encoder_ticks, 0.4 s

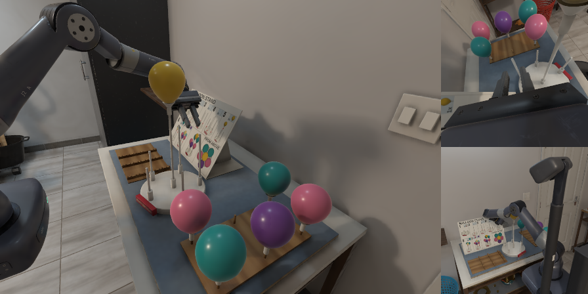R joints -23 58 49 -47 98 118, 613 60 1092, -2 -80 -60, -100 3 0, 26. Torso joints 578. Base. Camera 321 -548 1340, 50 74 -45, 84 -54 5
1786,2705,2605,1512,3167,3395,26,578,0,0,2048

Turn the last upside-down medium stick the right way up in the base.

1794,2705,2616,1511,3159,3399,26,578,0,0,2048
